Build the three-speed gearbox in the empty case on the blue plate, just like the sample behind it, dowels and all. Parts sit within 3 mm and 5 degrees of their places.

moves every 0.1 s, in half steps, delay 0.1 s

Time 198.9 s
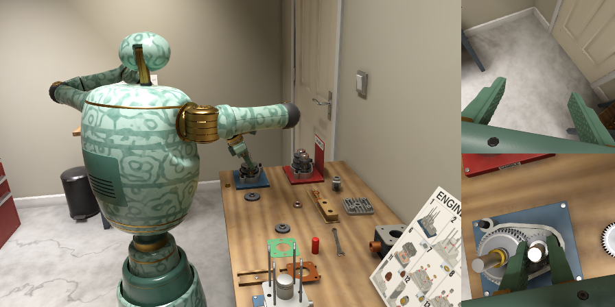C522 R518651598543590504511500401023e547582551 L406593693542571557580500440079e320566630

hold
hold
R500508500499500502510
R501508498499500502508
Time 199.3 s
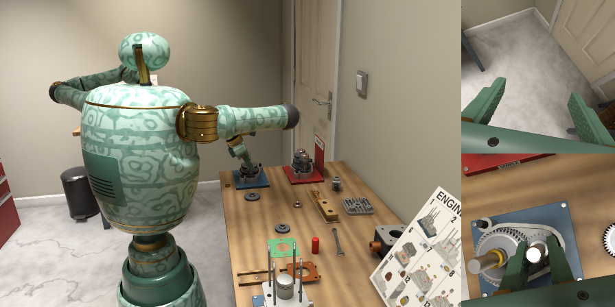C522 R517652598544590504511500401023e547583551 L406593693542571557580500440079e320566630

hold
hold
R500500500
R500478500
R500452500
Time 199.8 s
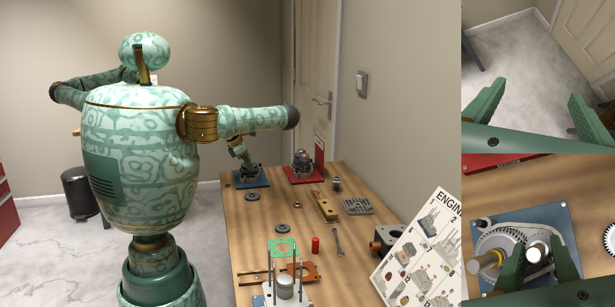C522 R517652597543590504511499401031e547583551 L406593693542571557580500440079e320566630

R501428498
R499424497500500500522
R492440498
R484466497499502504500
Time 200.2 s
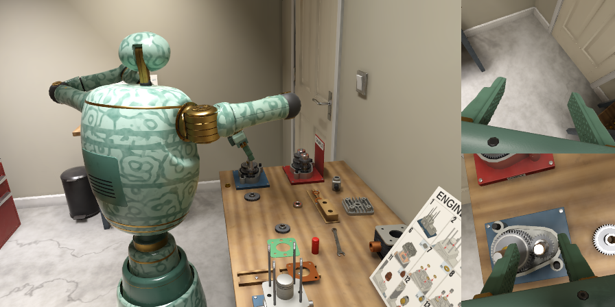C522 R517637597543590504511500401053e548573550 L406593693542571557580500440079e320566630

R463498492500502508500
R442522486499500510500
R424544482498500512500e479534535
R417558483500502515500e476550537
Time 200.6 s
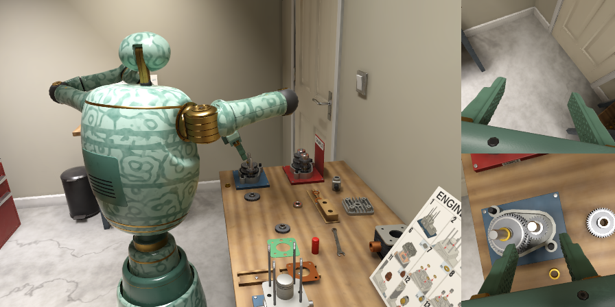C522 R508638595538592504510500401053e546570553 L406593693542571557580500440079e320566630

R426568483500502515500e476560530
R442572486498500512500e479564521
R463566491499500510500
R483556495
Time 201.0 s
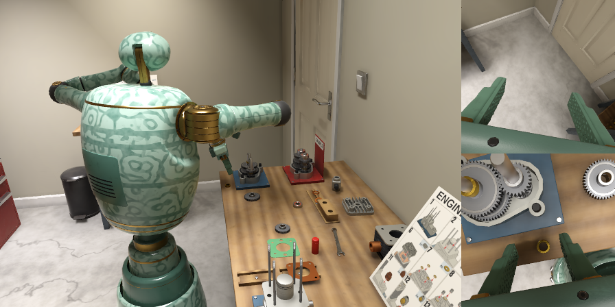C522 R494653592529596502509499400053e541582560 L406593693542571557580500440079e320566630

R496532499501500504500
hold
hold
hold
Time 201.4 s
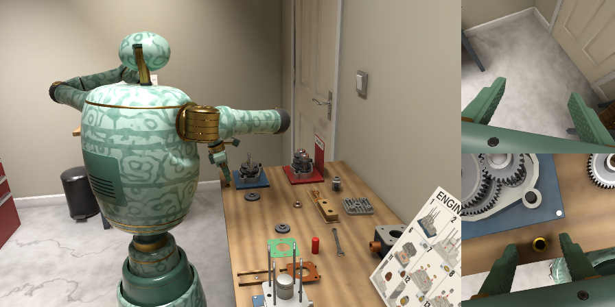C522 R493659592527596502509500400053e541589559 L406593693542571557580500440079e320566630

R500520500500500500484
R500542500501500498500
R498544499
R498532499
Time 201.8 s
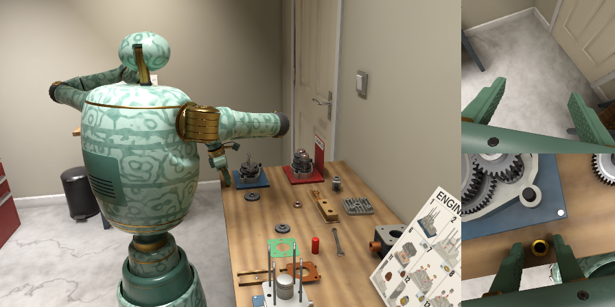C522 R493664592528596502509500400037e540592559 L406593693542571557580500440079e320566630

R500516500502500501500
hold
hold
R500500500500500500463
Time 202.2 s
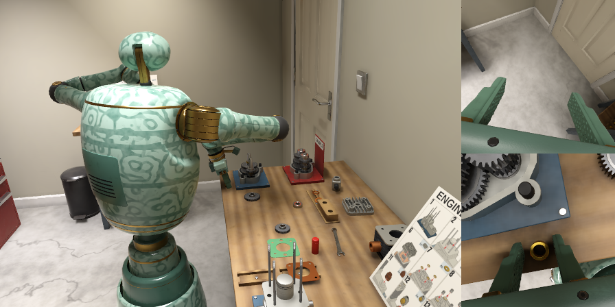C522 R493667592527596503509500400037e539596558 L406593693542571557580500440079e320566630

hold
hold
hold
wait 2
R501472498500502500500
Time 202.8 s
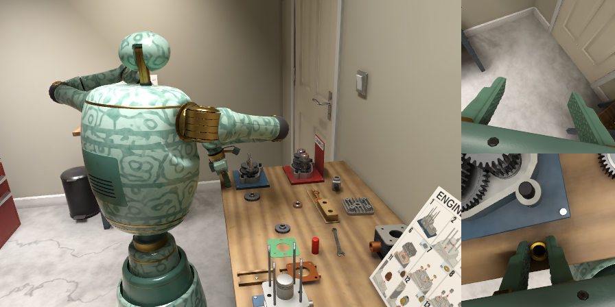C522 R493667592527596503509500400022e539596558 L406593693542571557580500440079e320566630

R501444498500504500500
R501420498500512500500
R503404499500518500500e507422511
R511396499498522499500e510414503
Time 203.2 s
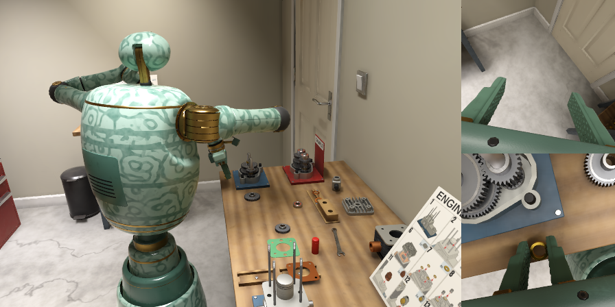C522 R493655592527596502503501400022e540587560 L406593693542571557580500440079e320566630

R525400501498524499500
R547410504498528499500
R567422506500530500500
R581442511500532500500
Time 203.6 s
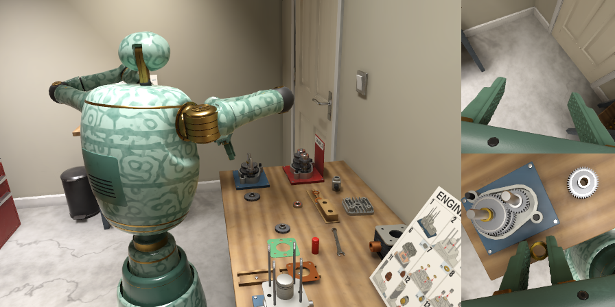C522 R500635593527596496485500401022e543569557 L406593693542571557580500440079e320566630

R584460512500532500500
R570488509500526500500
R553510506500520500500
R529532503501514498500
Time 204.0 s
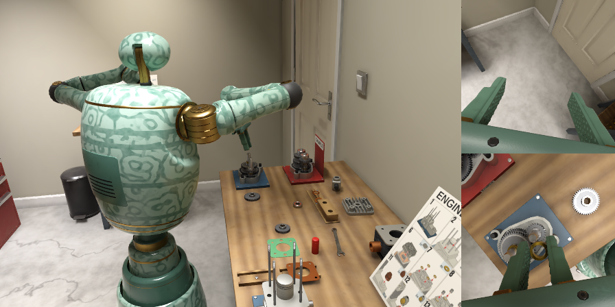C522 R516629595525596490464500407022e549563548 L406593693542571557580500440079e320566630

R510542501501510498500
R502528501500506500500
R500510500
hold
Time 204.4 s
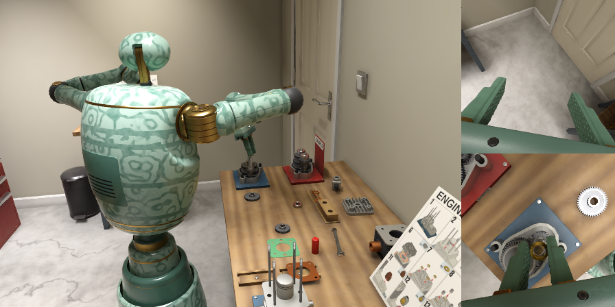C522 R518635596525596488458500409022e549568547 L406593693542571557580500440079e320566630

hold
R495504503
R494510506499500497500
R496514507
R497512503
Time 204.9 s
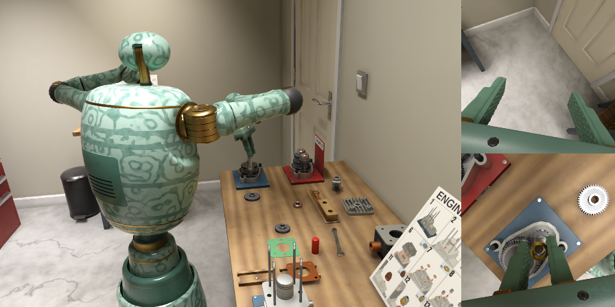C522 R518636596525596488458500409022e549568549 L406593693542571557580500440079e320566630

R498512499
R501512498
R501512498
R501510498e503516497
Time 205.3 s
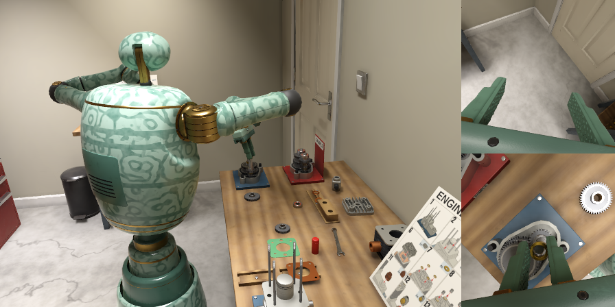C522 R517639597526596488458500409022e548570549 L406593693542571557580500440079e320566630

R500506500
hold
hold
hold
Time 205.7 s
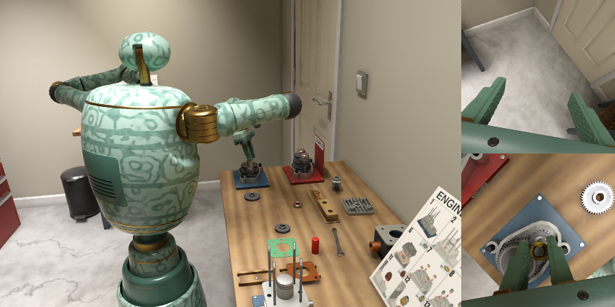C522 R518641597526596488458500409022e549573549 L406593693542571557580500440079e320566630

R499518497
R499534497
R498540499
R500534500
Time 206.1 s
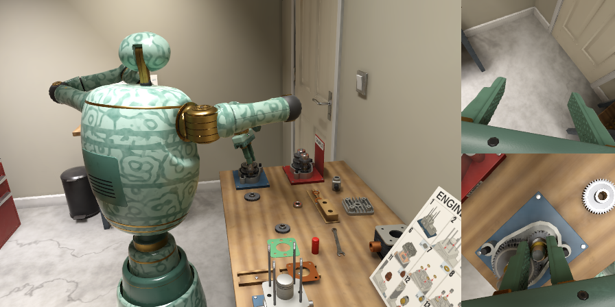C522 R517645597526596488458500409022e549575550 L406593693542571557580500440079e320566630

R498526499
R498518499
hold
hold
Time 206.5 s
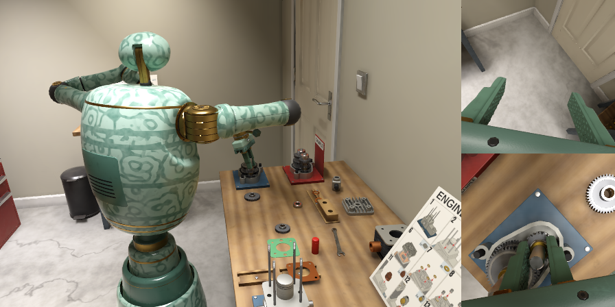C522 R517650597526596488458500409022e548579550 L406593693542571557580500440079e320566630

hold
R501508498499500502510
R501508498500500500508
hold
R498498499502500501500
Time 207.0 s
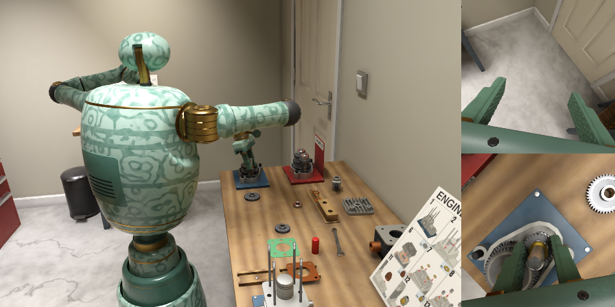C522 R517651597526596488458500409030e548580550 L406593693542571556580500440079e320566630

R498484499
R500460500
R500438500500500500524
R501422498
